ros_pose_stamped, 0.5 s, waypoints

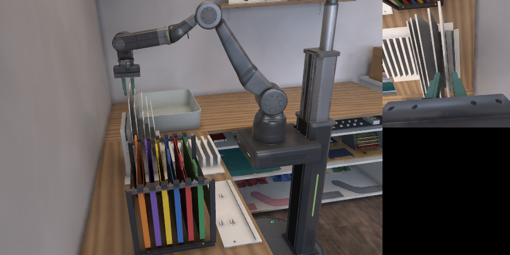R 655 -174 373, 3 0 -100, 100 -1 3, 22. Base. Camera 592 1194 766, -14 -91 -40, -98 17 -5
pose: {position: {x: 0.6550, y: -0.1738, z: 0.3731}, orientation: {x: 0.709, y: 0.705, z: 0.010, w: 0.008}}
gripper: {position: 0.0221}
base: {forward: 0.0000, left: 0.0000, turn_left: 0.000}

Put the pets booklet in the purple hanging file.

pose: {position: {x: 0.6548, y: -0.1738, z: 0.3762}, orientation: {x: 0.709, y: 0.705, z: 0.010, w: 0.009}}
gripper: {position: 0.0001}
base: {forward: -0.0001, left: 0.0000, turn_left: 0.000}
